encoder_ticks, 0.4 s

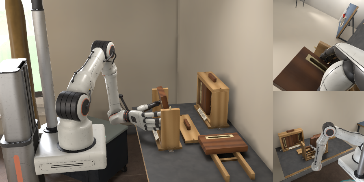R joints -64 58 112 -127 130 -142, 495 256 165, 97 -1 22, -2 -100 4, 136, tips 29 -19 174, 30 139 178, 5 138 178, -19 136 174, -40 153 142. Torso joints 517. Base. Camera 198 -1357 880, 9 93 -35, 99 -11 -3
1322,2703,3320,600,3532,435,136,29,-19,174,30,139,178,5,138,178,-19,136,174,-40,153,142,517,0,0,2048

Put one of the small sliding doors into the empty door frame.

1324,2717,3313,609,3515,446,121,27,17,180,31,126,180,5,122,178,-18,123,175,-40,154,142,517,0,0,2048
